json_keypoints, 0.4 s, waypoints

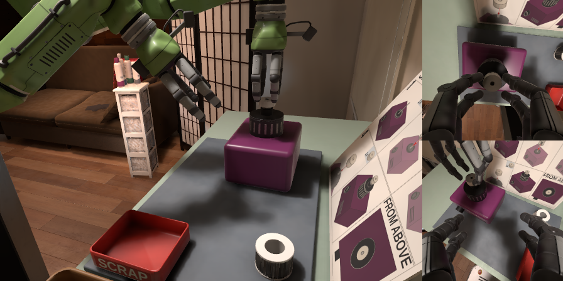R 539 131 228, 57 26 -78, 41 -91 0, 100, tips 18 -58 146, 18 57 147, -18 57 147, -18 -57 147. L 652 247 212, 0 0 -100, -2 -100 0, 33, tips 18 24 146, 18 -24 147, -18 -24 147, -18 24 147. Base. Camera 705 -377 382, -26 87 -42, 96 27 -4
{"right": {"points": [470.2, 100.3, 321.4, 514.3, 185.7, 228.0, 563.2, 76.6, 227.8], "thumb": [18.4, -58.2, 146.3], "index": [18.4, 57.4, 146.9], "middle": [-18.4, 57.4, 146.9], "ring": [-18.4, -57.4, 146.9]}, "left": {"points": [652.7, 247.4, 331.6, 651.9, 220.9, 211.7, 653.1, 273.4, 211.6], "thumb": [18.4, 24.1, 146.5], "index": [18.4, -24.4, 146.6], "middle": [-18.4, -24.4, 146.7], "ring": [-18.4, 24.4, 146.7]}, "base": [0.0, 0.0, 0.000]}

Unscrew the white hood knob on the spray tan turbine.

{"right": {"points": [470.3, 101.0, 321.4, 514.3, 186.8, 228.0, 563.5, 76.9, 227.8], "thumb": [18.4, -58.9, 146.1], "index": [18.4, 57.8, 146.9], "middle": [-18.4, 57.8, 146.9], "ring": [-18.4, -57.8, 146.9]}, "left": {"points": [652.7, 247.1, 309.6, 647.0, 229.2, 189.6, 657.9, 265.1, 189.6], "thumb": [18.4, 16.0, 146.5], "index": [18.4, -16.6, 146.7], "middle": [-18.4, -16.6, 146.7], "ring": [-18.4, 16.5, 146.7]}, "base": [0.3, 0.0, 0.000]}
